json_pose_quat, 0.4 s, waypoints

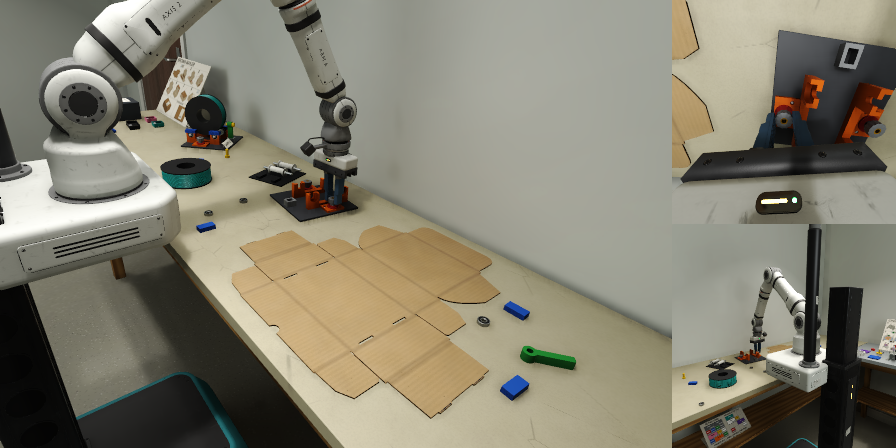R 569 -61 860, 0 0 -100, -11 99 0, 23. Base. Camera -55 -822 1294, 57 68 -46, 78 -62 5
{"arm": {"position": [0.569, -0.061, 0.860], "rotation": [0.001, 0.057, -0.998, 0.000], "gripper": 0.023}, "base": [0.000, 0.000, 0.000]}

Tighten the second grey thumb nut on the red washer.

{"arm": {"position": [0.569, -0.061, 0.861], "rotation": [0.001, 0.063, -0.998, 0.000], "gripper": 0.033}}
